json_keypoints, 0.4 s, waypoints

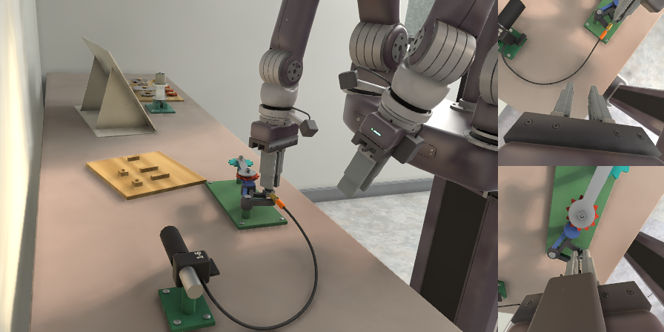R 347 -77 73, 0 1 -100, -88 -47 -1, 9. L 316 159 163, 18 -35 -92, -89 -46 0, 30. Base. Camera 718 709 419, -36 -87 -34, -93 35 7
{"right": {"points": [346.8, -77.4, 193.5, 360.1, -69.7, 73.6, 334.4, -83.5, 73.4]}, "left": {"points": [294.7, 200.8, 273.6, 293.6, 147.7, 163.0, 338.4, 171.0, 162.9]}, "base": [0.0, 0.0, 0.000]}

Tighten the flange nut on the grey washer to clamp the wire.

{"right": {"points": [346.4, -77.8, 193.9, 356.5, -80.9, 74.0, 337.9, -73.3, 73.9]}, "left": {"points": [294.7, 200.7, 273.6, 293.6, 147.7, 163.0, 338.3, 171.0, 162.9]}, "base": [0.0, 0.1, 0.000]}
